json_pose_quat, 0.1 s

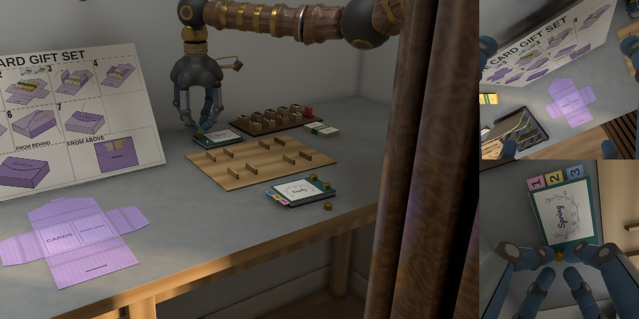R 839 -86 54, 0 0 -100, -55 83 0, 23, tips 0 -21 179, 21 0 179, 0 21 179, -21 0 179. L 774 241 405, 4 -2 -100, 32 -95 3, 195, tips 0 110 179, 110 0 179, 0 -110 179, -110 0 179. Camera -255 396 470, 80 -44 -40, -48 -87 0
{"right": {"position": [0.839, -0.086, 0.054], "rotation": [0.001, 0.290, -0.957, 0.000], "gripper": 0.023, "thumb": [0.000, -0.021, 0.179], "index": [0.021, 0.000, 0.179], "middle": [0.000, 0.021, 0.179], "ring": [-0.021, 0.000, 0.179]}, "left": {"position": [0.774, 0.241, 0.405], "rotation": [0.014, 0.986, 0.163, 0.019], "gripper": 0.195, "thumb": [0.000, 0.110, 0.179], "index": [0.110, 0.000, 0.179], "middle": [0.000, -0.110, 0.179], "ring": [-0.110, 0.000, 0.179]}}

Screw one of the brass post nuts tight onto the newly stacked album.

{"right": {"position": [0.839, -0.086, 0.057], "rotation": [0.001, 0.482, -0.876, -0.001], "thumb": [0.000, -0.022, 0.179], "index": [0.022, 0.000, 0.179], "ring": [-0.020, 0.000, 0.179]}, "left": {"position": [0.773, 0.241, 0.405], "rotation": [0.014, 0.986, 0.163, 0.020]}}
